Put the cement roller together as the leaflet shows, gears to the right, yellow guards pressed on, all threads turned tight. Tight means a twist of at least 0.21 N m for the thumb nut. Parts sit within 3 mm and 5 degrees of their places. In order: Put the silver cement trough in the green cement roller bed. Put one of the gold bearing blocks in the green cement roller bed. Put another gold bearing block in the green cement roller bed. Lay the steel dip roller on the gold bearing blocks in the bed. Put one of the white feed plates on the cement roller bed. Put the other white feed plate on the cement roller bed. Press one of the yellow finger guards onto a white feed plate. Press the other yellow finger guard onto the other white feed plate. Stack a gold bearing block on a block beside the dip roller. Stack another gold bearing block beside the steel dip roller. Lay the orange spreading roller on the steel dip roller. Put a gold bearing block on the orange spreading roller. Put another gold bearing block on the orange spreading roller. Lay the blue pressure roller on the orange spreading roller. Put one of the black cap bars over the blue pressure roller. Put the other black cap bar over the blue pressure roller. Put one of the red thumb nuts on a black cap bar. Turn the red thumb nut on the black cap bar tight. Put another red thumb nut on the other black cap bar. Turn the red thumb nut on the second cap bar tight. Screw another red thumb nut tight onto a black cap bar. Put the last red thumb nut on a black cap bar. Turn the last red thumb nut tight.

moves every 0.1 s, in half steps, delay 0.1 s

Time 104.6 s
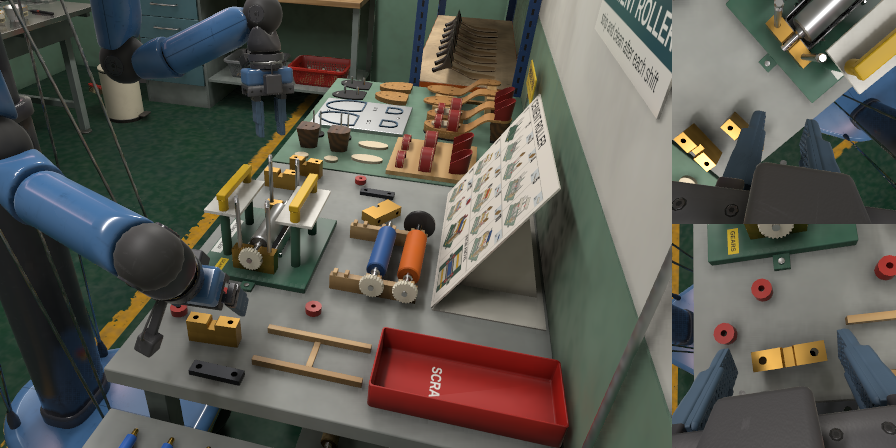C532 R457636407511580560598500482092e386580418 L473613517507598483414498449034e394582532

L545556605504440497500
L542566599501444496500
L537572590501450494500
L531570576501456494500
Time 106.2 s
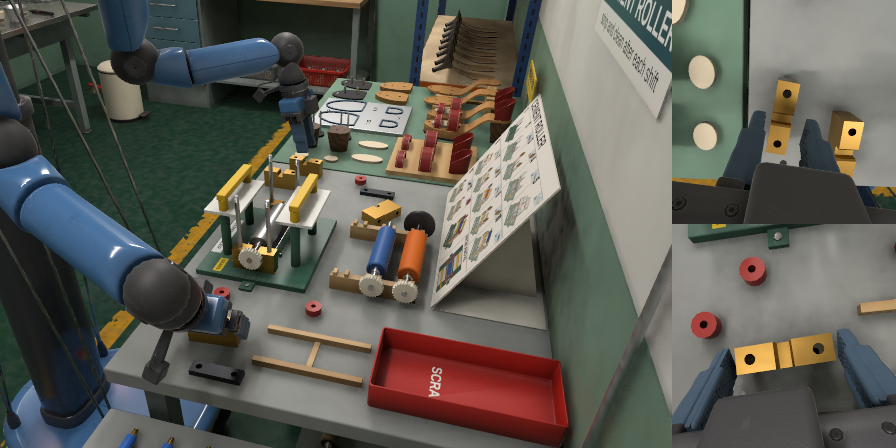C532 R457651407510579560599500483092e389580416 L487638551520598493465500406034e399582532

hold
R500498502498500500474
hold
R500500500
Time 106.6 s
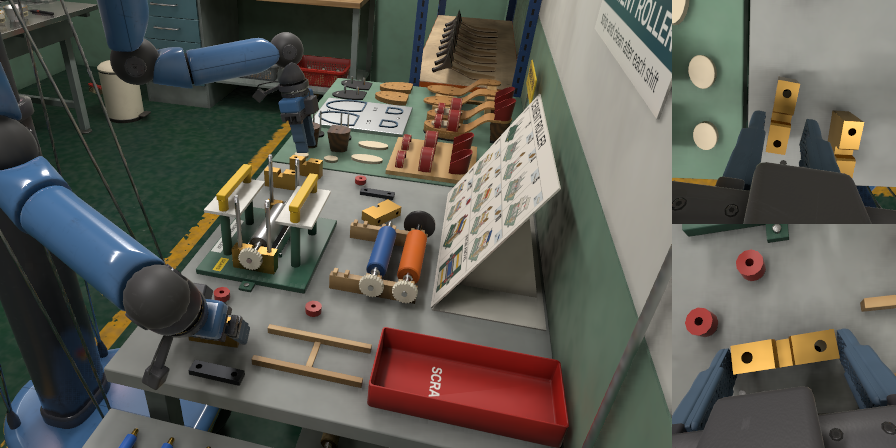C532 R457651407510580559599500483092e389580416 L487638551520598493465500406034e399582532

hold
hold
hold
R500496500
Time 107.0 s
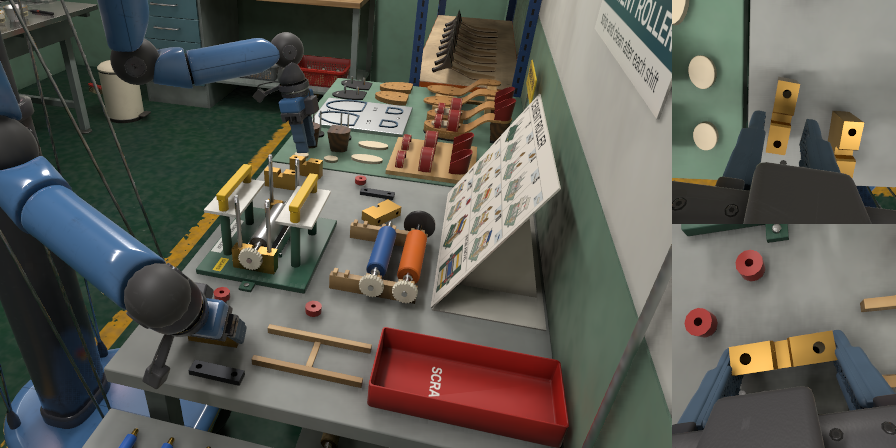C532 R457651407510580559599500483080e388580417 L487638551520598493465500406034e399582532

R501478504
R503454510
R508436525502502500500
R510426543
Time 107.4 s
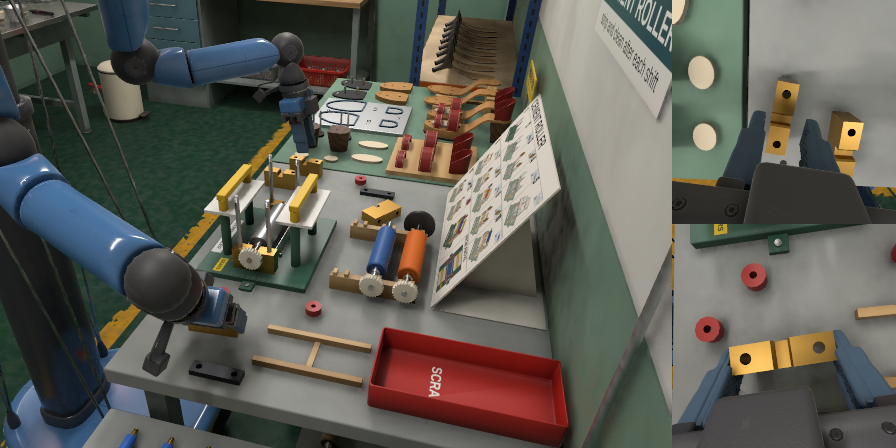C532 R457645409510580559599500483080e387580418 L487638551520598493465500406034e399582532

R514420559502502498500
R518420568502504498500
R520420574502504500500
R521420576502504500500
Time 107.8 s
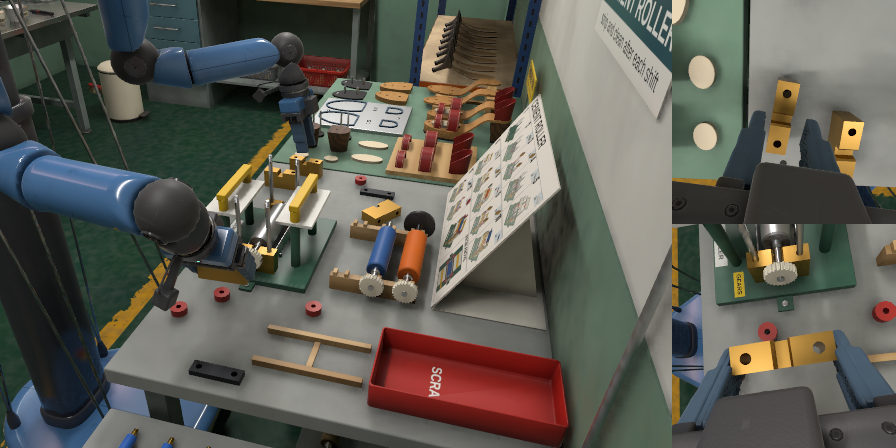C532 R461625425512580559598500480080e381581424 L487638551520598493465500406034e399582532

R521424578502504500500
R521430578502504500500
R518444574
R518460568502502500500
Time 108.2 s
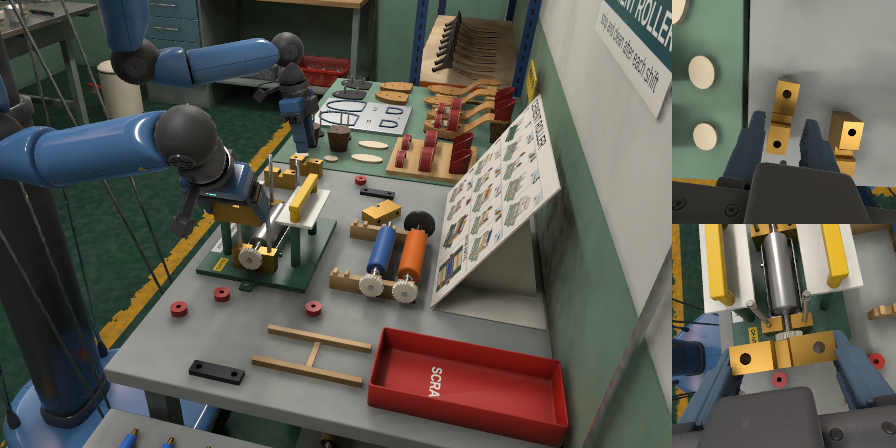C532 R465611442514580558597500477080e381581425 L487638551520598493465500406034e399582532

R516478554502502500500
R511492539
R507498519500502500500
R503498506
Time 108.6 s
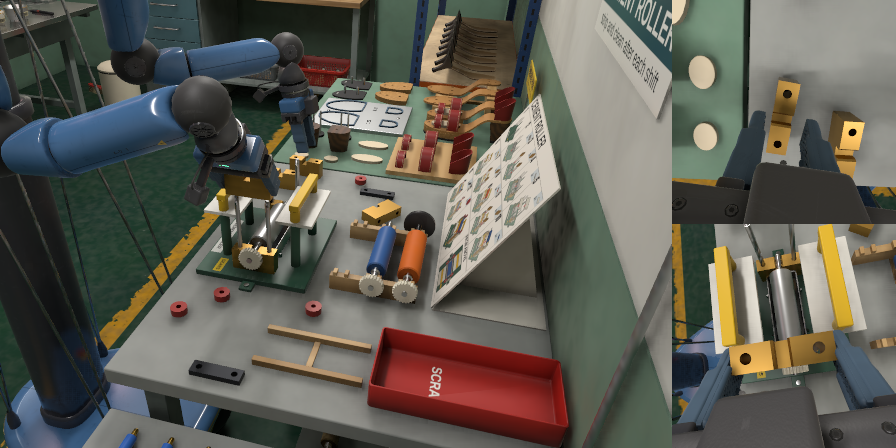C532 R468609451514580558597500476080e382581426 L487638551520598493465500406034e399582532

hold
hold
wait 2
R500506498
R500514498
